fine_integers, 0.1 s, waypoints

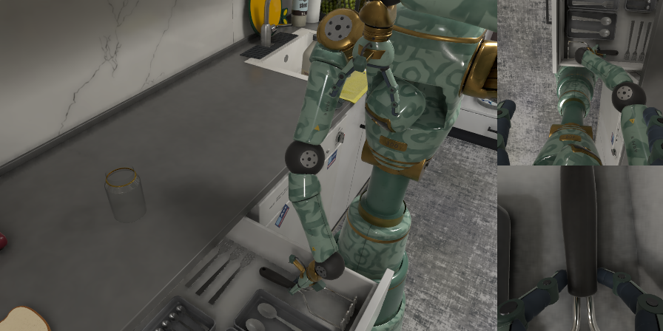R 270 -109 22, 0 -49 -87, -100 0 0, 16, tips 0 -12 96, 0 15 97. L 303 -13 614, 0 0 -100, 0 -100 0, 83, tips 0 50 96, 0 -49 97. Camera 837 151 912, -64 -45 -62, -57 82 0
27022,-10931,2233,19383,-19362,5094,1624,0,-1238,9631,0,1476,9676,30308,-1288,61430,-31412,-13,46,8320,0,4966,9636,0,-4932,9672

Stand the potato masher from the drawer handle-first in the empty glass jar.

26938,-10902,2359,19203,-19464,5054,0,0,1762,7431,0,-2424,6176,30316,-1322,61433,-31411,-14,28,8320,0,4966,9636,0,-4932,9672
